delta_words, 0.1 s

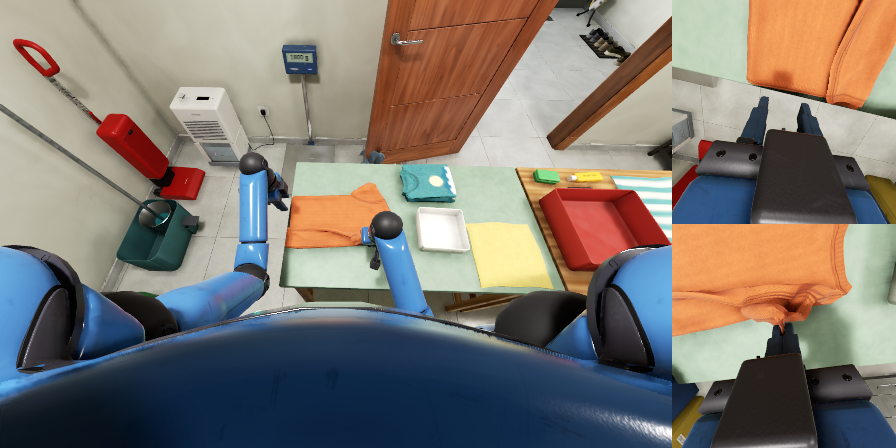R 124 718 294, 0 98 20, 100 0 0, 4. L -193 712 453, 17 98 9, 1 9 -100, 43. Base. Head 0 63. Camera 1624, 0 89 45, 100 0 0

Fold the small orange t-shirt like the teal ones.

R away 20 tipnear 2 open 2 L right 0 B500500500 E500500
